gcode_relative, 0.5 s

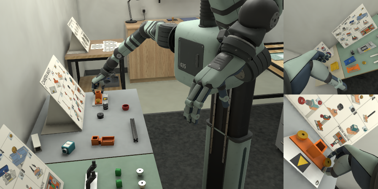R 255 -692 31, 1 0 -100, 93 -38 1, 18, tips 11 17 104, 15 59 105, 5 37 61, -8 35 53. L 397 396 442, 0 0 -100, -100 0 0, 81, tips 13 10 103, 18 -89 104, 3 -89 105, -11 -90 102. Base. Camera 750 774 710, -43 -80 -42, -87 49 -3

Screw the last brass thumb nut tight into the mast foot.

T1 G91 G1 X0.0 Y0.0 Z0.0 A0.0 B0.0 C0.0 S0.4
T1 M100 (thumb) 2.2 17.5 -1.3
T1 M100 (index) -0.3 -17.6 -3.9
